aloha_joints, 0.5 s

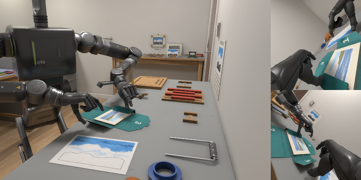R joints 72 41 -92 115 20 -19 44, 447 32 857, 33 43 -84, 33 78 53, 49, tips 15 4 124, 15 91 125, 6 44 75, -10 40 66, -21 39 59. L joints 37 73 -67 133 -23 -43 80, 447 219 848, 60 -6 -80, -73 36 -58, 40, tips 15 -12 123, 15 -91 126, 6 -44 75, -10 -41 66, -21 -39 60. Torso joints 242. Base. Camera 1109 -301 1177, -73 62 -29, 64 77 0
[0.637, 1.266, -1.165, 2.318, -0.410, -0.756, 1.404, 0.42, 0.015, -0.012, 0.123, 0.015, -0.091, 0.126, 0.006, -0.044, 0.075, -0.010, -0.041, 0.066, -0.021, -0.039, 0.060, 1.257, 0.721, -1.607, 2.012, 0.343, -0.339, 0.769, 0.51, 0.015, 0.004, 0.124, 0.015, 0.091, 0.125, 0.006, 0.044, 0.075, -0.010, 0.040, 0.066, -0.021, 0.039, 0.059, 0.242, 0.000, 0.000, 0.000]

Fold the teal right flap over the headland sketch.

[0.616, 1.257, -1.169, 2.298, -0.448, -0.749, 1.428, 0.62, 0.016, 0.008, 0.120, 0.015, -0.091, 0.125, 0.006, -0.043, 0.075, -0.010, -0.041, 0.066, -0.021, -0.039, 0.060, 1.139, 0.650, -1.555, 1.989, 0.259, -0.307, 0.742, 0.51, 0.015, 0.004, 0.124, 0.015, 0.090, 0.125, 0.006, 0.044, 0.075, -0.010, 0.039, 0.066, -0.021, 0.039, 0.059, 0.242, 0.000, 0.000, 0.000]
